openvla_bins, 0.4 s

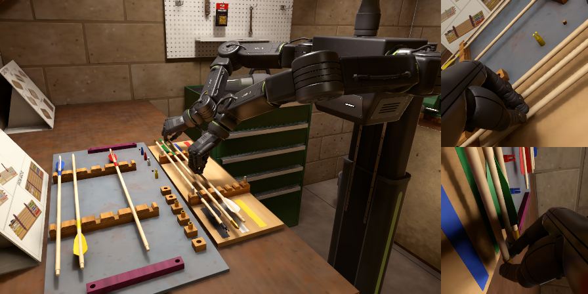R -195 -29 1185, -37 51 78, -89 3 -45, 2, tips 12 28 104, 13 49 107, 6 37 58, -8 35 51, -18 33 46. L -62 68 918, -2 93 36, 90 -14 41, 0, tips 11 -36 105, 19 -42 105, 5 -43 103, -8 -34 52, -18 -33 48. Base. Camera 445, 1 -93 -36

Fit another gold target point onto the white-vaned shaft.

128 127 128 128 128 128 20 128 126 128 128 130 128 128 128 128 128 128 128 128 128 128 128 128 128 128 128 128 1 128 128 128 128 128 128 128 128 128 128 128 128 128 128 128 128 128 128
